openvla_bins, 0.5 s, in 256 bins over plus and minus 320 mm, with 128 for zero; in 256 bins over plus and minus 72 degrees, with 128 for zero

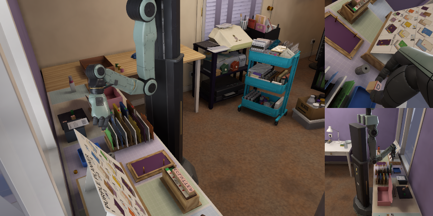R -294 84 1184, -22 75 63, 35 66 -66, 9, tips 19 37 148, 21 75 150, 8 54 76, -14 51 67. Base. Camera 888, -4 -85 -52

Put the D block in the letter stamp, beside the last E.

172 146 109 123 77 93 0 128 128 128 128 128 128 128 128 128 128 128 128 128 128 128
